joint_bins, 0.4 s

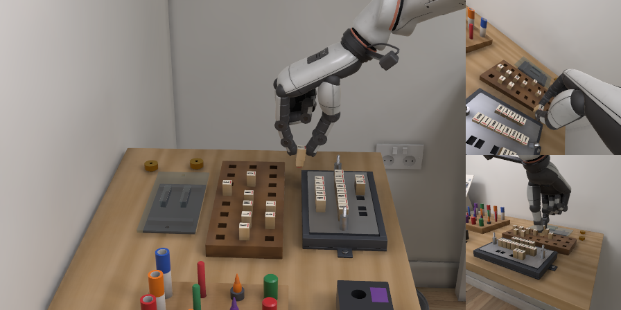R joints 70 2 111 29 52 -88, 356 -459 104, 5 -4 -100, 93 -37 6, 1, tips 21 49 176, 23 82 178, 9 62 91, -14 58 81, -31 59 73. Torso joints 365. Base. Camera 781 586 642, -25 -86 -44, -96 28 -2

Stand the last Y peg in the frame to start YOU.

144 86 172 130 138 109 0 128 128 128 128 128 128 128 129 127 127 129 128 128 128 128 128 128 128 128
